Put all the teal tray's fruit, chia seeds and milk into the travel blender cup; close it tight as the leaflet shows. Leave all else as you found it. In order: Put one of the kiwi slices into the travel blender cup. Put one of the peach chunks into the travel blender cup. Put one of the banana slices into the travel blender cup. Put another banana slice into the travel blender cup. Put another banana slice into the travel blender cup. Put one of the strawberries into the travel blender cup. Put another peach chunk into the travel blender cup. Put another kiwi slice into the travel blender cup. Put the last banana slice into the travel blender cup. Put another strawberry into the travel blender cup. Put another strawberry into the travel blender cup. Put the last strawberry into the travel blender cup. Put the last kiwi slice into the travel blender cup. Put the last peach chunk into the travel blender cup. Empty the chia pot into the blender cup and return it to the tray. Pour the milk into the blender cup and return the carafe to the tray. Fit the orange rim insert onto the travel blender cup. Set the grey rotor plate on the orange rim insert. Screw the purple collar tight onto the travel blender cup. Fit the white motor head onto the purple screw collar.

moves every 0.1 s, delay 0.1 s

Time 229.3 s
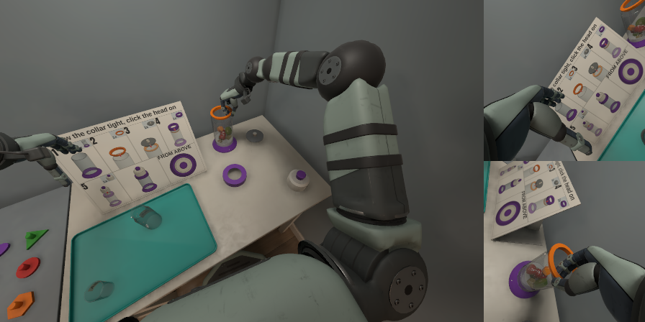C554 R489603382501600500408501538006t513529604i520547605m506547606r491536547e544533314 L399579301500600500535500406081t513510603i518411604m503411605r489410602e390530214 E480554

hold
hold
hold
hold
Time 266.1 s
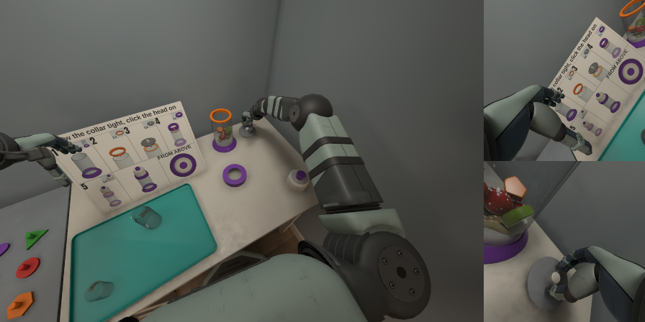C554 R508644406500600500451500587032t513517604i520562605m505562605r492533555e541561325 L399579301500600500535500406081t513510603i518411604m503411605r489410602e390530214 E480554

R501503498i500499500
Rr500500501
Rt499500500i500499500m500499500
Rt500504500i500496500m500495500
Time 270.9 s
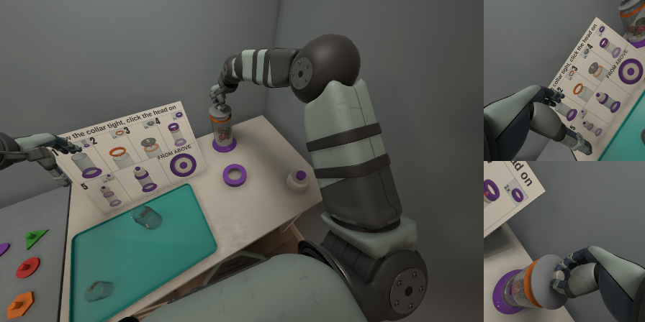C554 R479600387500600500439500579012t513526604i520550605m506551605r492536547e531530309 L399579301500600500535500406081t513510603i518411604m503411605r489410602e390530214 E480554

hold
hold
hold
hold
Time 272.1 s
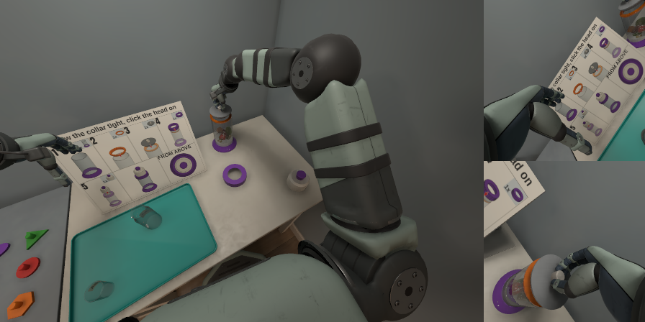C554 R479600387500600500439500579012t513526604i520550605m506551605r492536547e531530309 L399579301500600500535500406081t513510603i518411604m503411605r489410602e390530214 E480554

hold
hold
hold
hold
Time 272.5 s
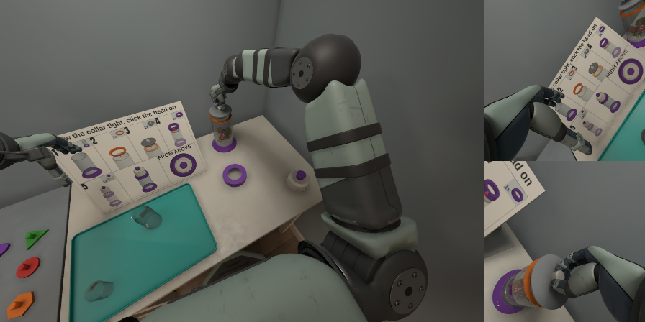C554 R479600387500600500439500579012t513526604i520550605m506551605r492536547e531530309 L399579301500600500535500406081t513510603i518411604m503411605r489410602e390530214 E480554

hold
hold
hold
hold
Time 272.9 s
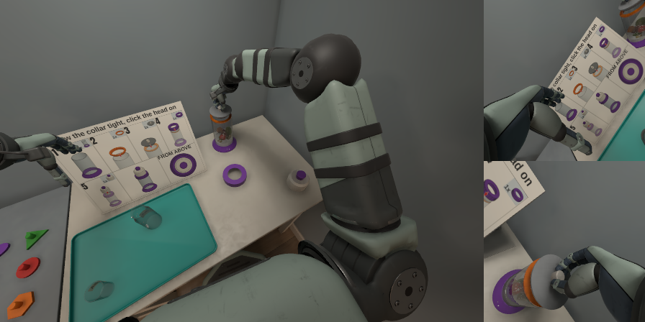C554 R479600387500600500439500579012t513526604i520550605m506551605r492536547e531530309 L399579301500600500535500406081t513510603i518411604m503411605r489410602e390530214 E480554

hold
hold
hold
hold
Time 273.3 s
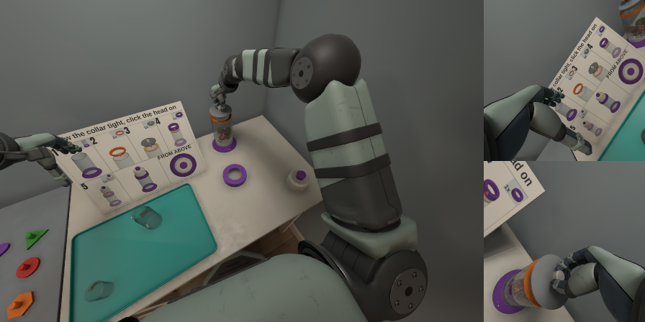C554 R479600387500600500439500579012t513526604i520550605m506551605r492536547e531530309 L399579301500600500535500406081t513510603i518411604m503411605r489410602e390530214 E480554

hold
hold
hold
hold
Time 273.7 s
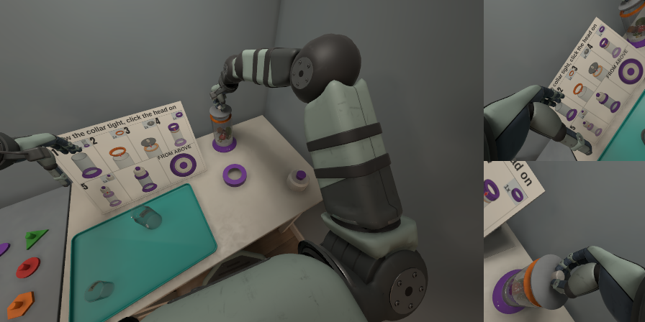C554 R479600387500600500439500579012t513526604i520550605m506551605r492536547e531530309 L399579301500600500535500406081t513510603i518411604m503411605r489410602e390530214 E480554

hold
hold
hold
hold
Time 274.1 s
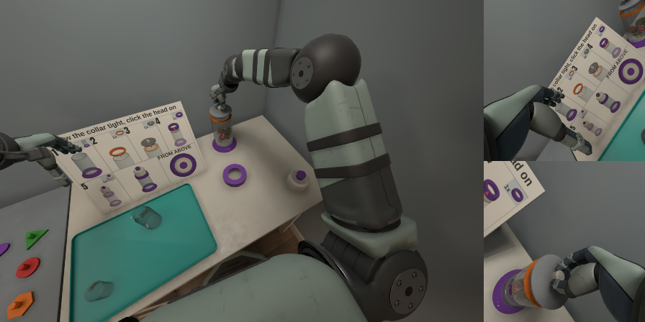C554 R479600387500600500439500579012t513526604i520550605m506551605r492536547e531530309 L399579301500600500535500406081t513510603i518411604m503411605r489410602e390530214 E480554

hold
hold
hold
hold
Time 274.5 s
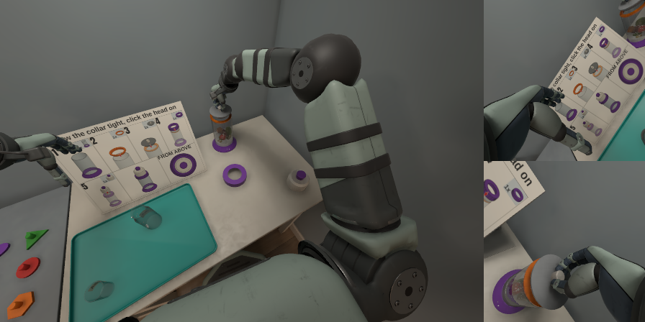C554 R479600387500600500439500579012t513526604i520550605m506551605r492536547e531530309 L399579301500600500535500406081t513510603i518411604m503411605r489410602e390530214 E480554

hold
hold
hold
hold
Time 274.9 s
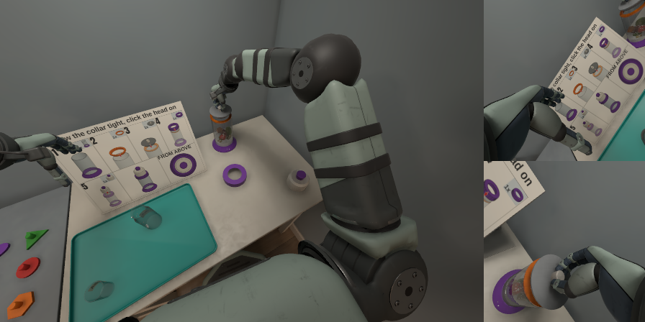C554 R479600387500600500439500579012t513526604i520550605m506551605r492536547e531530309 L399579301500600500535500406081t513510603i518411604m503411605r489410602e390530214 E480554

hold
hold
hold
hold
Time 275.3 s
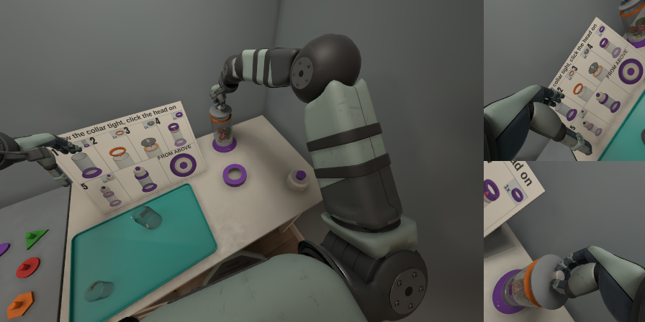C554 R479600387500600500439500579012t513526604i520550605m506551605r492536547e531530309 L399579301500600500535500406081t513510603i518411604m503411605r489410602e390530214 E480554

hold
hold
hold
hold
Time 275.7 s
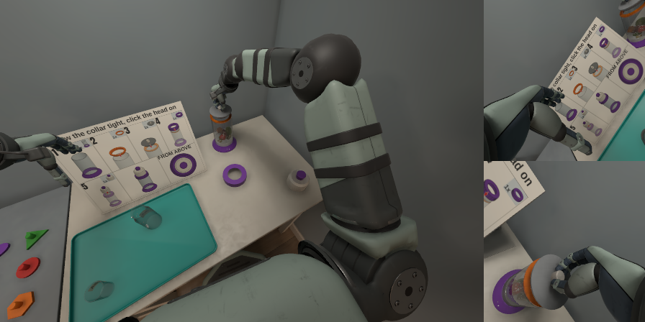C554 R479600387500600500439500579012t513526604i520550605m506551605r492536547e531530309 L399579301500600500535500406081t513510603i518411604m503411605r489410602e390530214 E480554

hold
hold
hold
hold
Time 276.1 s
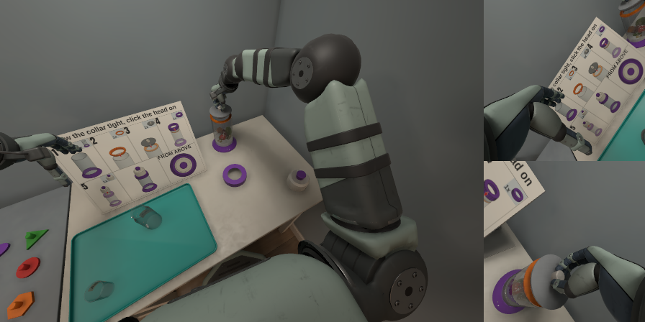C554 R479600387500600500439500579012t513526604i520550605m506551605r492536547e531530309 L399579301500600500535500406081t513510603i518411604m503411605r489410602e390530214 E480554

R501500499
R500500500
R500501501t502516495i499493498m499490495
R500503500
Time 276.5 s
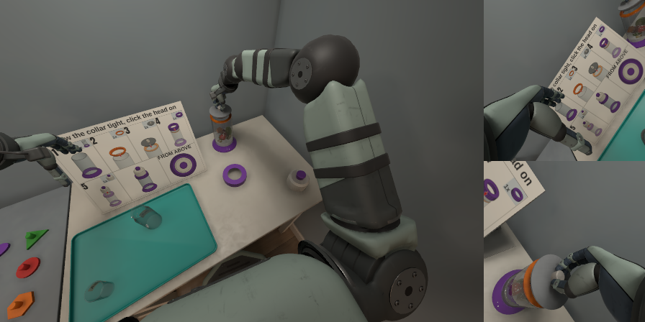C554 R479600388500600500439500579012t513526604i520550605m506551605r492536547e531530309 L399579301500600500535500406081t513510603i518411604m503411605r489410602e390530215 E480554

R501505499
R501505499501500500500
R502504499
R502504499
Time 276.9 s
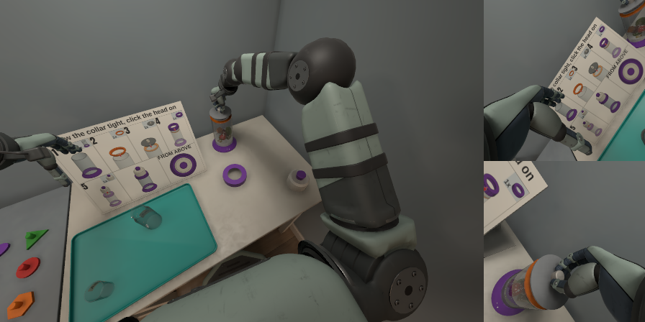C554 R478602388500600500439500579012t514526604i521550605m506551605r492536547e530531310 L399579301500600500535500406081t513510603i518411604m503411605r489410602e390530214 E480554

R501504499
R501504499
R501505499
R501505499
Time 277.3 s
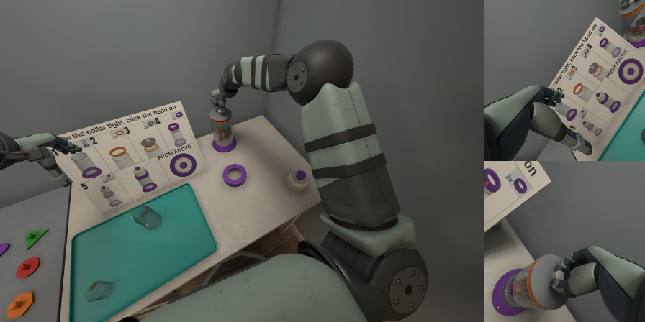C554 R478605388500600500439500579012t514526604i521550605m506551605r492536547e530532310 L399579301500600500535500406081t513510603i518411604m503411605r489410602e390530214 E480554

R501504499
R501504499
R502506499
R501499499
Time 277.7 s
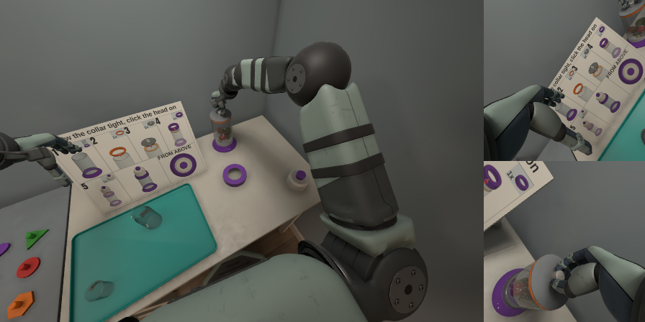C554 R478606388500600501439499579012t514526604i521550605m506550605r492536547e530533311 L399579301500600500535500406081t513510603i518411604m503411605r489410602e390530215 E480554

hold
R501500500t500516494m499491496
hold
hold
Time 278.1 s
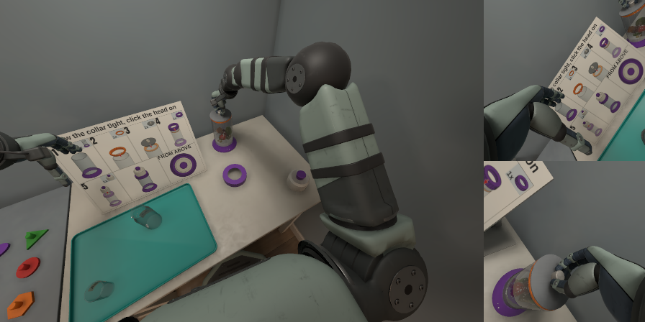C554 R478606388500600500439500579012t514526604i521550605m505550605r492536547e530533311 L399579302500600500535500406081t513510603i518411604m503411605r489410602e390530215 E480554

hold
hold
hold
R502495499
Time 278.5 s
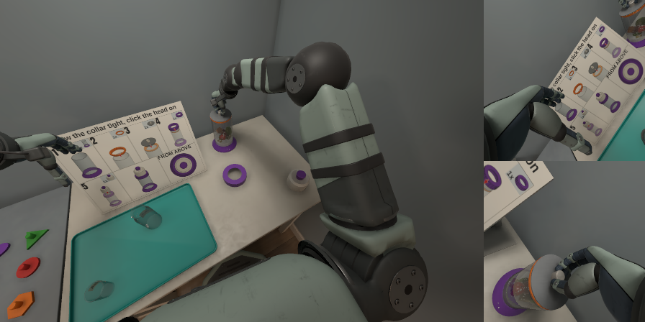C554 R478606388500600500439500579012t514526604i521550605m505550605r492536547e530532311 L399579301500600500535500406081t513510603i518411604m503411605r489410602e390530215 E480554

R502491499
R501492499
R501496499
Rt499516495i498493497m500492496
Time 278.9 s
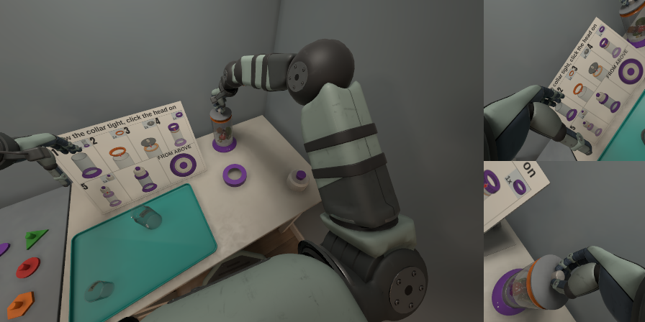C554 R478604388500600500439500579012t514526604i521550605m505550605r492536547e530531310 L399579301500600500535500406081t513510603i518411604m503411605r489410602e390530215 E480554

hold
hold
hold
hold
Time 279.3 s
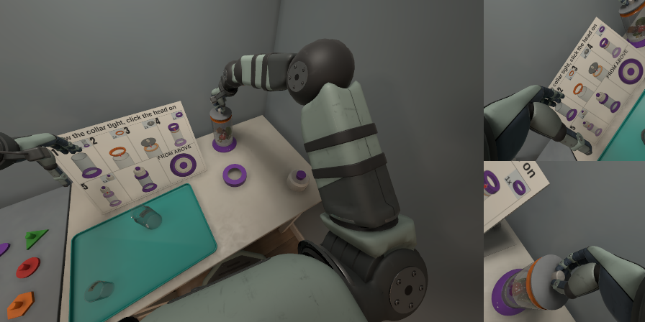C554 R478603388500600500439500579012t513526604i520550605m505551605r492536547e530531310 L399579301500600500535500406081t513510603i518411604m503411605r489410602e390530214 E480554

hold
hold
hold
hold
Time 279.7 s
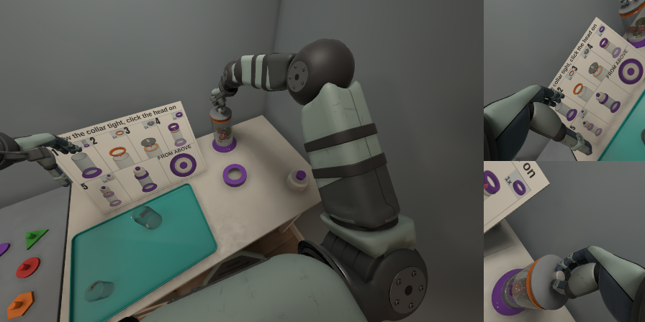C554 R478603388500600500439500579012t513525604i520550605m505551605r492536547e530531310 L399579301500600500535500406081t513510603i518411604m503411605r489410602e390530214 E480554

hold
hold
hold
R501499499499500501500
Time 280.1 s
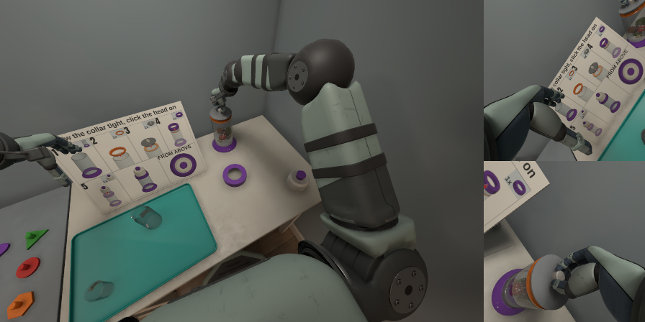C554 R478603388500600500439500579012t513525604i520550605m505551605r492536547e530531310 L399579301500600500535500406081t513510603i518411604m503411605r489410602e390530214 E480554

R501500499
R502502499499500501500
R502504499
R501504499
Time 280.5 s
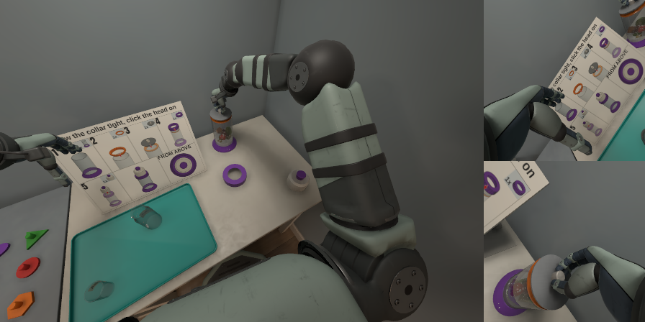C554 R479604388499600499439500579012t512525604i520550605m505551605r492536547e531532311 L399579301500600500535500406081t513510603i518411604m503411605r489410602e390530214 E480554

R501504499
R501504499
R501504499
R502505498
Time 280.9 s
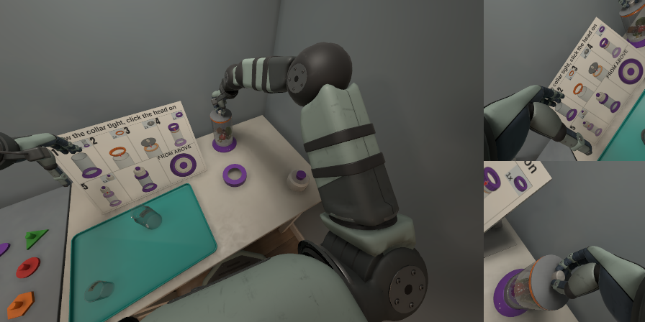C554 R478606388499600499439500579012t512525604i520550605m505551605r492536547e530533311 L399579301500600500535500406081t513510603i518411604m503411605r489410602e390530215 E480554

R502506499
R501499499
hold
R501500500
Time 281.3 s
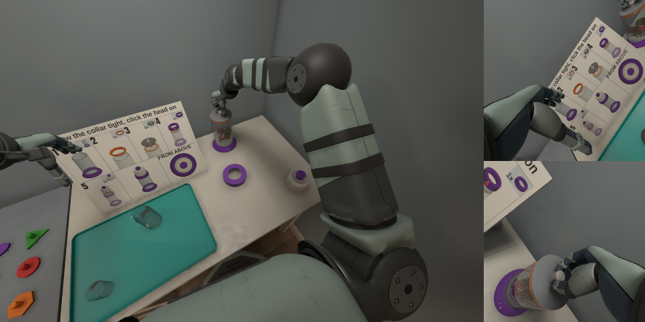C554 R478606388499600499439500579012t512526604i520550605m505551605r492536547e530533311 L399579302500600500535500406081t513510603i518411604m503411605r489410602e390530215 E480554

hold
hold
hold
hold
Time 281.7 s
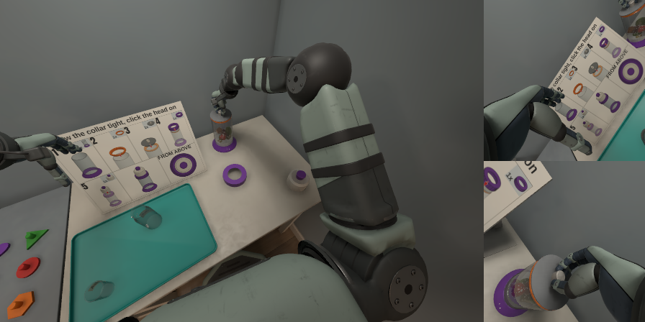C554 R478606388499600499439500579012t512526604i520550605m505551605r492536547e530533311 L399579301500600500535500406081t513510603i518411604m503411605r489410602e390530215 E480554

hold
hold
hold
hold
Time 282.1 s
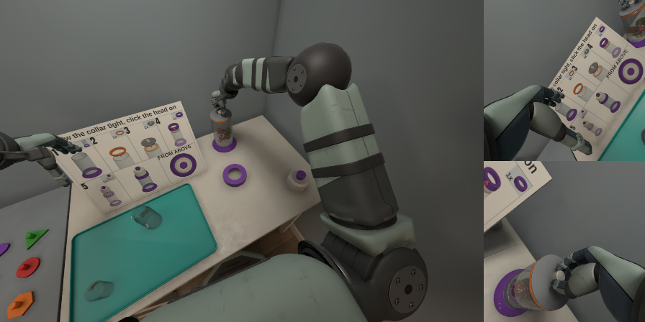C554 R478606388499600499439500579012t512526604i520550605m505551605r492536547e530533311 L399579301500600500535500406081t513510603i518411604m503411605r489410602e390530215 E480554

hold
hold
hold
hold
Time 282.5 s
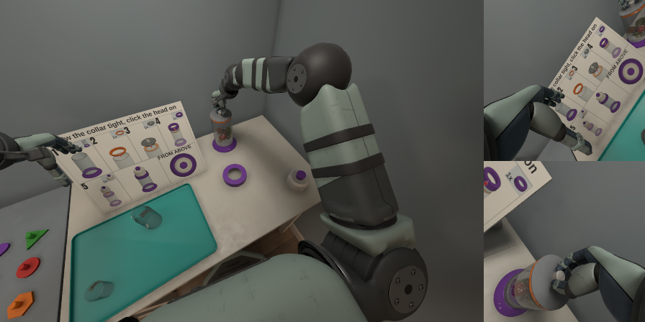C554 R478606388499600499439500579012t512526604i520550605m505551605r492536547e530533311 L399579301500600500535500406081t513510603i518411604m503411605r489410602e390530215 E480554

hold
hold
hold
hold
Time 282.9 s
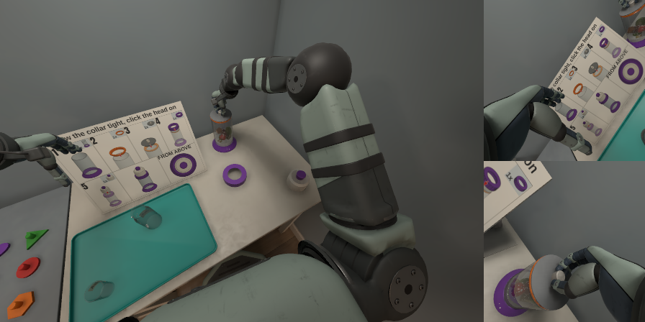C554 R478606388499600499439500579012t512526604i520550605m505551605r492536547e530533311 L399579301500600500535500406081t513510603i518411604m503411605r489410602e390530215 E480554

hold
hold
Rt502516495m500492497
hold
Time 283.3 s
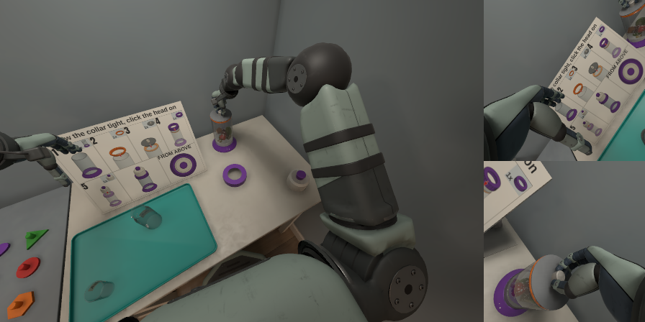C554 R478606388499600499439500579012t512526604i520550605m505551605r492536547e530533311 L399579301500600500535500406081t513510603i518411604m503411605r489410602e390530215 E480554

hold
hold
hold
hold
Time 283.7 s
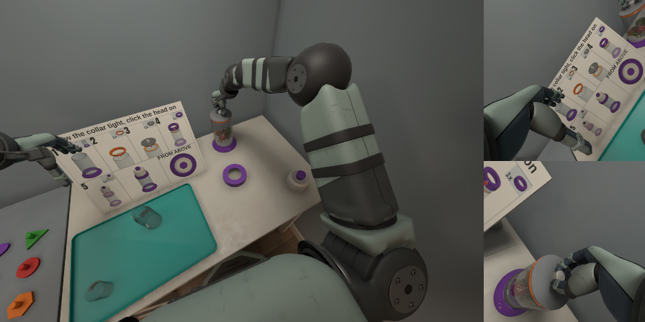C554 R478606388499600499439500579012t513526604i520550605m506551605r492536547e530533311 L399579301500600500535500406081t513510603i518411604m503411605r489410602e390530215 E480554

hold
hold
hold
hold
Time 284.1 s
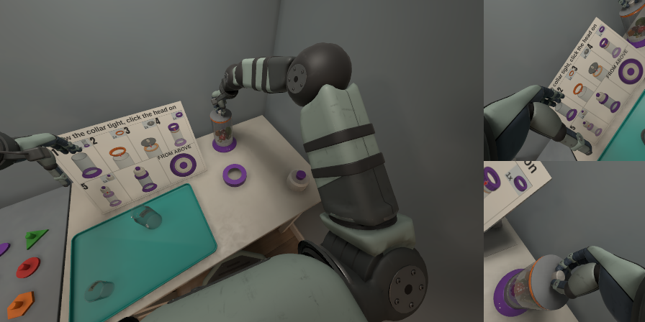C554 R478606388499600499439500579012t513526604i520550605m506551605r492536547e530533311 L399579301500600500535500406081t513510603i518411604m503411605r489410602e390530215 E480554

hold
hold
hold
hold
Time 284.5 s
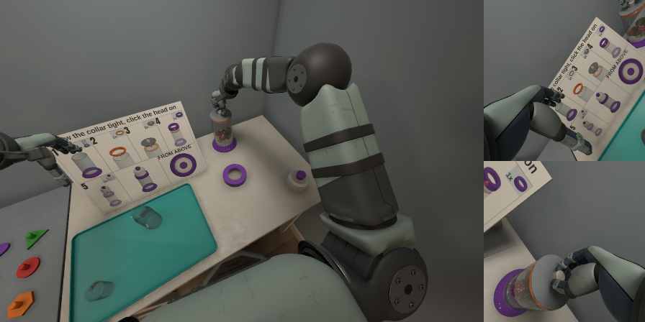C554 R478606388499600499439500579012t513526604i520550605m506551605r492536547e530533311 L399579301500600500535500406081t513510603i518411604m503411605r489410602e390530215 E480554

hold
hold
hold
hold
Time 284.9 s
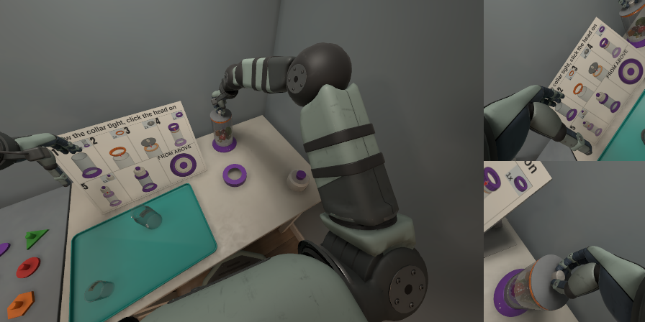C554 R478606388499600499439500579012t513526604i520550605m506551605r492536547e530533311 L399579301500600500535500406081t513510603i518411604m503411605r489410602e390530215 E480554

hold
hold
hold
hold
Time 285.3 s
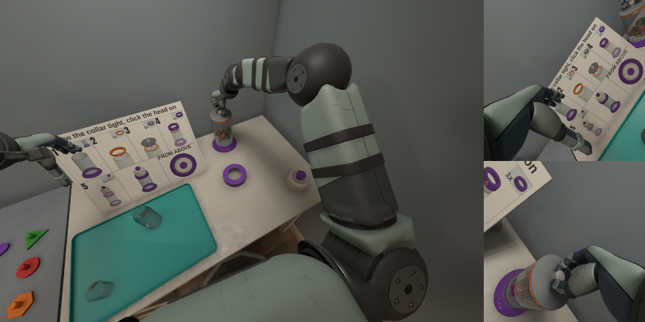C554 R478606388499600499439500579012t513526604i520550605m506551605r492536547e530533311 L399579301500600500535500406081t513510603i518411604m503411605r489410602e390530215 E480554

hold
hold
hold
hold
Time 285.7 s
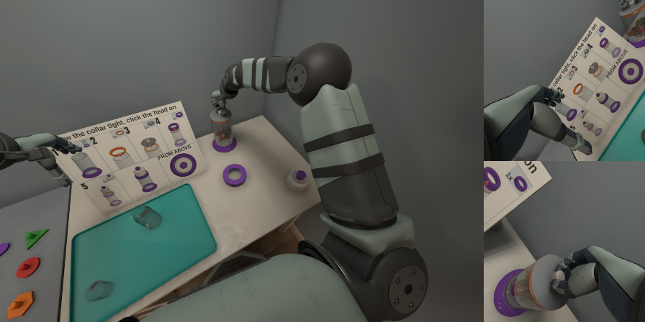C554 R478606388499600499439500579012t513526604i520550605m506551605r492536547e530533311 L399579301500600500535500406081t513510603i518411604m503411605r489410602e390530215 E480554

hold
hold
hold
hold
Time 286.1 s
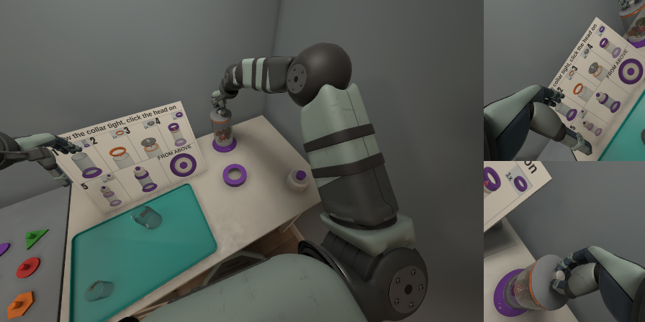C554 R478606388499600499439500579012t513526604i520550605m506551605r492536547e530533311 L399579301500600500535500406081t513510603i518411604m503411605r489410602e390530215 E480554

hold
hold
hold
hold
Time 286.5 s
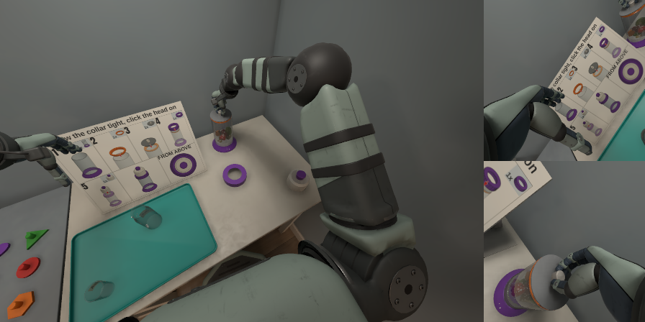C554 R478606388499600499439500579012t513526604i520550605m506551605r492536547e530533311 L399579301500600500535500406081t513510603i518411604m503411605r489410602e390530215 E480554

hold
hold
hold
hold
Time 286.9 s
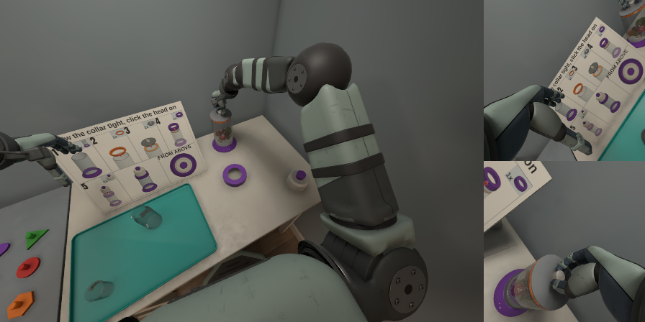C554 R478606388499600499439500579012t513526604i520550605m506551605r492536547e530533311 L399579301500600500535500406081t513510603i518411604m503411605r489410602e390530215 E480554

hold
hold
hold
hold
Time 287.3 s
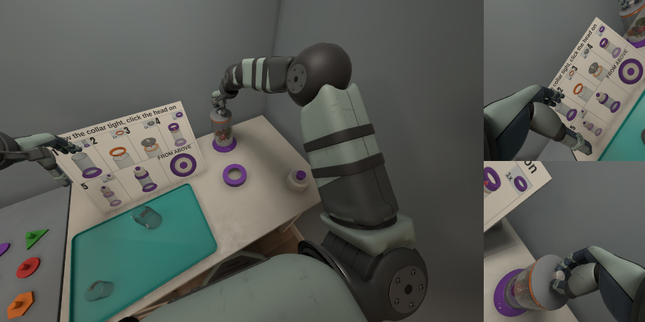C554 R478606388499600499439500579012t513526604i520550605m506551605r492536547e530533311 L399579301500600500535500406081t513510603i518411604m503411605r489410602e390530215 E480554

hold
hold
hold
hold
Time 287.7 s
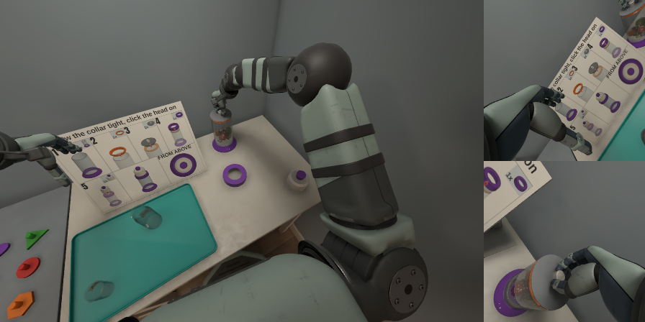C554 R478606388499600499439500579012t513526604i520550605m506551605r492536547e530533311 L399579301500600500535500406081t513510603i518411604m503411605r489410602e390530215 E480554

hold
hold
hold
hold
